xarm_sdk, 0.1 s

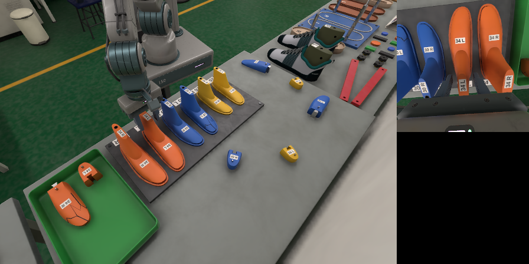R 415 -234 83, 0 0 -100, 15 -99 0, 49. Base. Camera 830 -324 563, -49 33 -81, 57 82 -1
arm.set_servo_cartesian([415.3, -233.8, 82.9, 179.8, 0.2, 8.5])
arm.set_gripper_position(380)
base.move(0.0, 0.0, 0.0)

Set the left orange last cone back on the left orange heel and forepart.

arm.set_servo_cartesian([415.1, -233.6, 82.3, 179.8, 0.4, 8.5])
arm.set_gripper_position(381)
base.move(0.2, 0.0, 0.0)
